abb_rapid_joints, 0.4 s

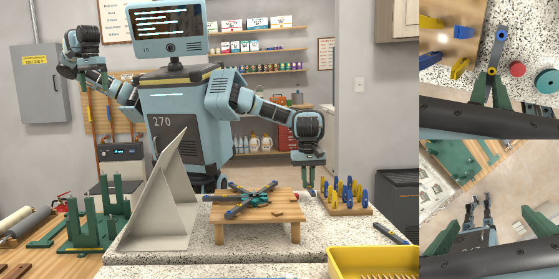R joints 143 43 -90 109 -51 106 -109, 326 -190 1317, 0 0 -100, 0 -100 0, 110. L joints -46 44 62 119 68 -98 13, 129 598 940, -1 0 -100, 43 -90 0, 13. Torso joints 505. Base. Camera 1289 886 1336, -85 -50 -18, -49 87 -6
T_ROB_R: MoveAbsJ [142.5,43.2,-90.0,109.0,-50.9,106.0,-108.6], vmax, fine, tool0;
T_ROB_R: g_MoveTo 110.0;
T_ROB_L: MoveAbsJ [-46.3,44.2,62.3,118.8,68.2,-98.5,12.8], vmax, fine, tool0;
T_ROB_L: g_MoveTo 12.8;
Set_torso [504.9];
Set_base [0.0,0.0,0.0];

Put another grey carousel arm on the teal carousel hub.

T_ROB_R: MoveAbsJ [142.0,43.1,-90.3,109.0,-51.1,105.8,-108.8], vmax, fine, tool0;
T_ROB_L: MoveAbsJ [-44.4,57.8,66.3,116.5,76.8,-104.7,45.7], vmax, fine, tool0;
T_ROB_L: g_MoveTo 0.0;
Set_torso [506.4];
